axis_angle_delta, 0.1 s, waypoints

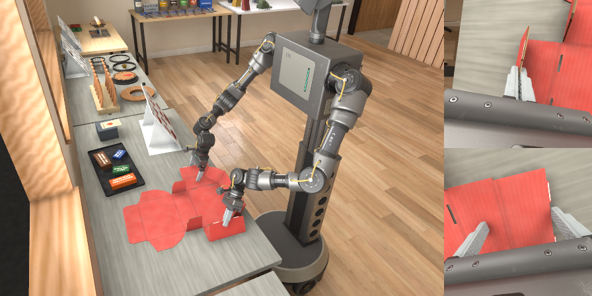R 518 -222 24, 25 -13 -96, -9 -99 11, 110. L 553 199 63, 50 30 -81, -8 -92 -39, 2. Base. Camera 1020 1046 1125, -38 -73 -57, -89 45 3

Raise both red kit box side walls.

right position: 0.2 1.5 2.0; rotation: -0.98 0.17 0.12 2.2; gripper: 11.0
left position: -0.1 -0.4 0.0; rotation: -0.97 0.20 -0.14 1.8; gripper: 0.0
base: 0.0 0.0 -0.1
